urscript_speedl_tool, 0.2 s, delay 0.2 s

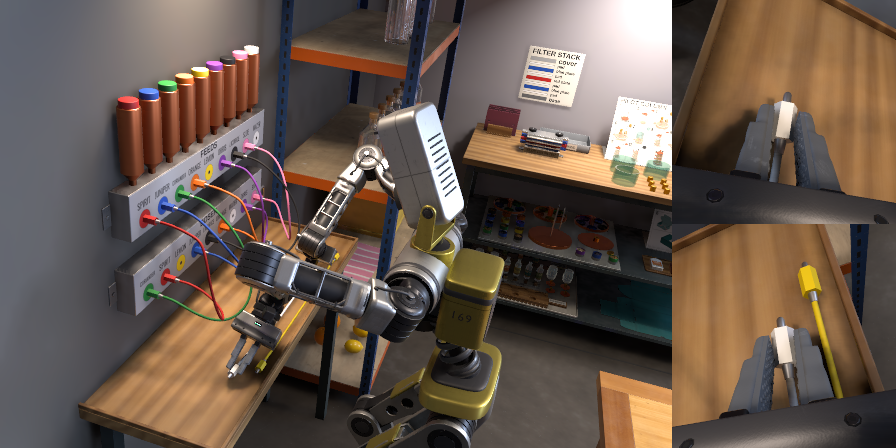R 47 992 1677, 16 64 75, 93 15 -32, 17. L -136 995 1151, -40 63 -66, -91 -24 33, 17. Base. Camera 1038, 4 46 89, 100 -10 0

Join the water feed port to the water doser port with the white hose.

speedl(in_tool([0.130, 0.153, -0.053, -0.09, -0.03, -0.57]), a=5) # right
rq_move(254) # right
speedl(in_tool([0.027, -0.127, -0.101, -0.24, -0.01, 0.00]), a=5) # left
rq_move(254) # left
set_base([0.000, 0.000, 0.00])
